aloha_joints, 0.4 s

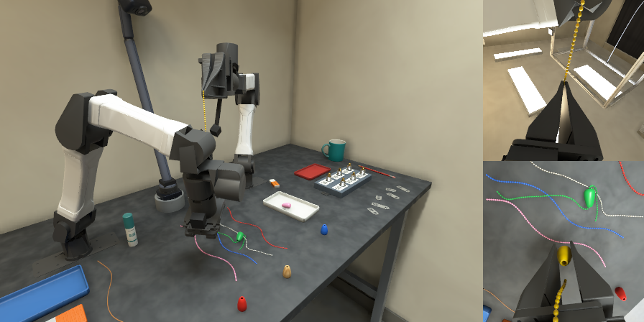R joints 36 23 86 72 75 85, 307 -17 95, -17 19 -97, 76 65 0, 19. L joints 52 -24 113 -9 89 -2, 308 -17 416, 59 -78 19, 79 61 3, 3. Camera 786 -318 476, -72 60 -36, 64 76 -2
[0.899, -0.424, 1.964, -0.157, 1.546, -0.030, 0.03, 0.623, 0.404, 1.508, 1.252, 1.313, 1.488, 0.25]

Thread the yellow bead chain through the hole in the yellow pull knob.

[0.900, -0.422, 1.958, -0.156, 1.546, -0.030, 0.03, 0.683, 0.343, 1.627, 1.182, 1.321, 1.539, 0.23]
